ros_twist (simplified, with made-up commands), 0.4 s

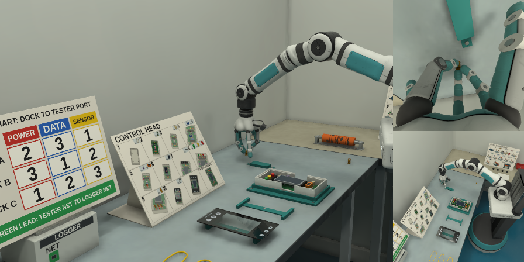R 682 -295 51, 0 0 -100, 100 7 0, 8, tips 0 -13 147, 107 -35 134, 7 9 147, -8 10 147, -107 -35 134. Base. Camera 243 1524 616, 33 -91 -25, -94 -34 -3

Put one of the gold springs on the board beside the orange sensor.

twist: {linear: {x: -0.178, y: 0.173, z: 0.073}, angular: {x: 0.02, y: 0.05, z: 0.51}}
gripper: {position: 0.000}
thumb: {thumb_x: 0.000, thumb_y: 0.000, thumb_z: 0.000}
index: {index_x: 0.000, index_y: 0.000, index_z: 0.000}
middle: {middle_x: 0.003, middle_y: 0.002, middle_z: -0.001}
ring: {ring_x: 0.000, ring_y: 0.000, ring_z: 0.000}
little: {little_x: 0.007, little_y: 0.002, little_z: 0.007}
cmd_vel: {linear: {x: 0.000, y: 0.000}, angular: {z: 0.000}}
